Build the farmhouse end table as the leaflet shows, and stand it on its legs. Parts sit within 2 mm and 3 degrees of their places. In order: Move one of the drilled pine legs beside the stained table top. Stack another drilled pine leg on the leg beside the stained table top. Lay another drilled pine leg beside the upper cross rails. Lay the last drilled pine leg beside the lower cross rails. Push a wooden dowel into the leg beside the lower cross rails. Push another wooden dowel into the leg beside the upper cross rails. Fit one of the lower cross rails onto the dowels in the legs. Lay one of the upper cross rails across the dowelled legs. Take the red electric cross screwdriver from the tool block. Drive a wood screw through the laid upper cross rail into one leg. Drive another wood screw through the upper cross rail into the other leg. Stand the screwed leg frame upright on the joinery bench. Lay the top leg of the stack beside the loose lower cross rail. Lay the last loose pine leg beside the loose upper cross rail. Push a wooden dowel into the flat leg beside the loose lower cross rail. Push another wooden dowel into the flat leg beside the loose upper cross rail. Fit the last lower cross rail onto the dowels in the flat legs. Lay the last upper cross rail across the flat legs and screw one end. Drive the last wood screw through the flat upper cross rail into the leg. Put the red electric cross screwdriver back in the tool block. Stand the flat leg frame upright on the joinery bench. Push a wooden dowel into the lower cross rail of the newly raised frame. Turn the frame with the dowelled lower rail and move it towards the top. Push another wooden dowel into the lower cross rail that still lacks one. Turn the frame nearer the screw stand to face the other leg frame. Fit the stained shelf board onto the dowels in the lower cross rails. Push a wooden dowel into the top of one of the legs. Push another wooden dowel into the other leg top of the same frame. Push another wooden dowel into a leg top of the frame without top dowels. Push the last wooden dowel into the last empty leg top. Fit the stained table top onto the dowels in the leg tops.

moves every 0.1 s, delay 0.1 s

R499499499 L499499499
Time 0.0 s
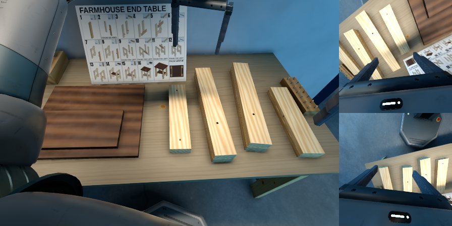C553 R600580295500600500405500532128e660525236 L522579372500600500405500532128e439524355 E519553

L496498499
L490497498
L479494496
L466491494
L451487492
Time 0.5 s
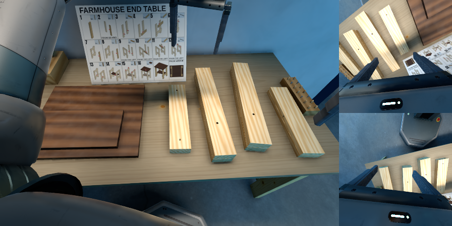C553 R600580295499600500405499532128e660525236 L518578372500600500405500532128e434524355 E519553

L437484490
L428482488
L422480487e430497480
L420479487
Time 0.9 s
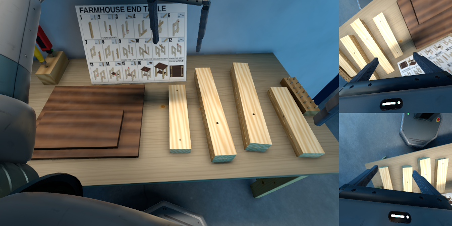C553 R600580295499600500405499532128e660525236 L500573369500600500405500532128e415523351 E519553

L419479486
L419479486e432495467
L419479486e433493462
L419479486
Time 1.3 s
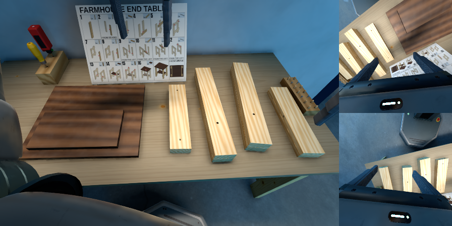C553 R600580295499600500405500532128e660525236 L476567365500600501405500532128e393522341 E519553

L420480486
L427482487e448501460
L435484489e456501463
L449486491
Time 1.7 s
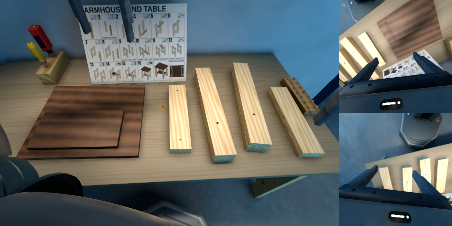C553 R600580295499600500405500532128e660525236 L452561361500600500405500532128e376522328 E519553

L463490493
L477493495
hold
hold
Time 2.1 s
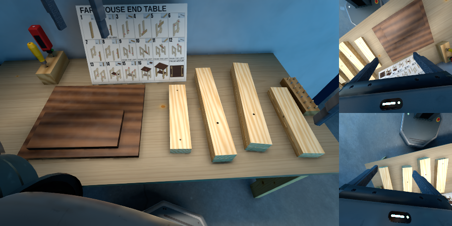C553 R600580295500600500405500532128e660525236 L440558359500600500405500532128e370523323 E519553

hold
L499499499
hold
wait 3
L500498498
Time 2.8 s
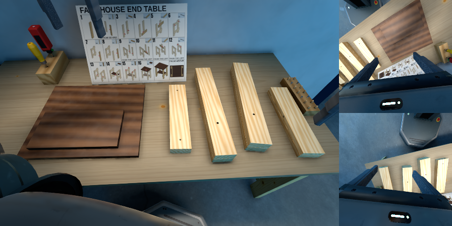C553 R600580295500600500405500532128e660525236 L439558359500600500405500532128e370524323 E519553

hold
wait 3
R500498499 L500498499
R500494499e500495502 L500494499e500495500
R500488499e500489502 L500488499e500489500
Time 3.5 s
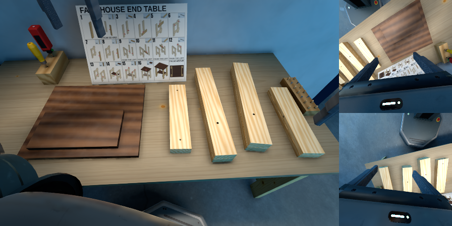C553 R600580295500600500405500532128e660525236 L439558359500600500405500532128e370523323 E519553

R499481499e500481502 L500481499e500482500
R499475499e500476502 L500475498e501476501
R500469499e499471502 L500468498e501472501
R500464499e499469502 L500464499e502469501
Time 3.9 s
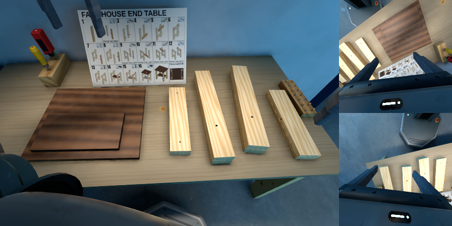C553 R600579295500600500405500532128e660525236 L439558359500600500405500532128e370523323 E519553

R500465499e499470501 L500465499e502469501
R500469499e499472502 L500469499e501472501
R500471499e500473501 L500471499e501473501
R500473499e500473502 L500473499e501474501
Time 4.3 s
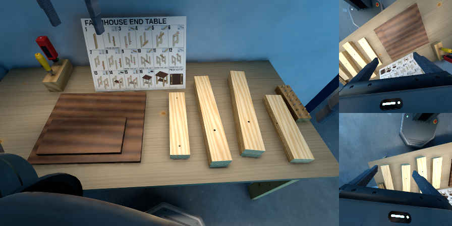C553 R600578295500600500405500532128e660524237 L439556359500600500405500532128e370523323 E519553

R500473499e500473501 L500473499e500473501
R500472499e500472501 L500472498e500472501
R500471499e500471501 L500470498e500471501
R500469498e500470502 L500469499e501470501
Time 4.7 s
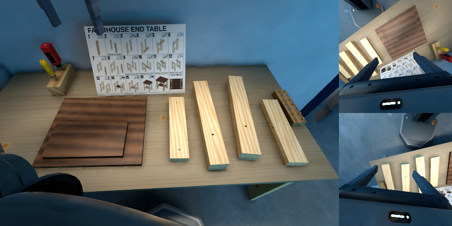C553 R600578295500600500405500532128e660524236 L439556359500600500405500532128e370523323 E519553

R500469498e500470502 L500468499e501470501
R500469499e500470502 L500469499e501470501
R500470499e500470502 L500469499e501470501
R499469499e500470502 L500469499e501469501
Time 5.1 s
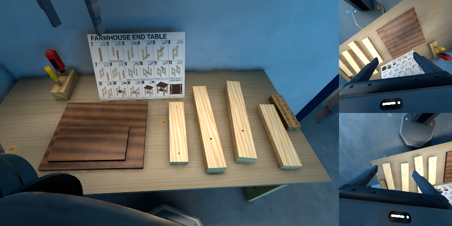C553 R600578295500600500405500532128e660525236 L439556359500600500405500532128e370523323 E519553

R499469499e500469502 L500468499e501469501
R499468499e500469501 L500468498e501469500
R500470499e500471501 L500469498e501471501
R500470498e500472501 L500470498e501472501
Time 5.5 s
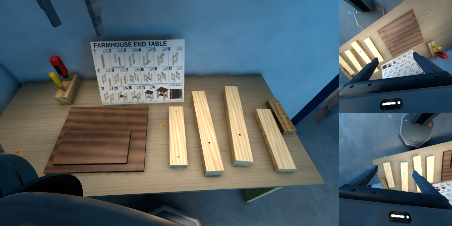C553 R600578295500600500405500532128e660524236 L439556359500600500405500532128e370523323 E519553

R500472498e500473501 L500472499e500473501
R500475499e500474501 L500475499e500474501
R500480499e500477501 L500481499e499477500
R500487499 L500487499
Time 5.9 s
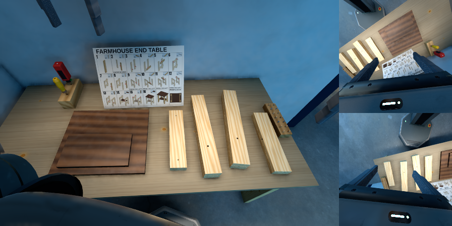C553 R600579295500600500405500532128e660525236 L439557359500600500405500532128e370523323 E519553

hold
hold
hold
hold
hold
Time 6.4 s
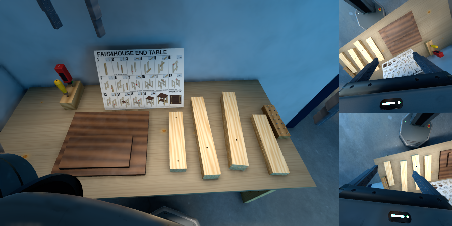C553 R600579295500600500405500532128e660525236 L439558359500600500405500532128e370523323 E519553

B501504501
B503514504
B506528509
L494501501500500499500 B508541513
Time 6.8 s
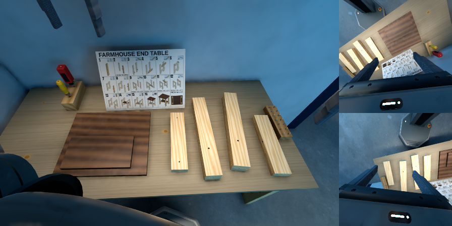C553 R599580296499600500405499532128e658525238 L439557359499600500405499532128e367523324 E519553

B510552517
B511559519
B512563520
B512562519
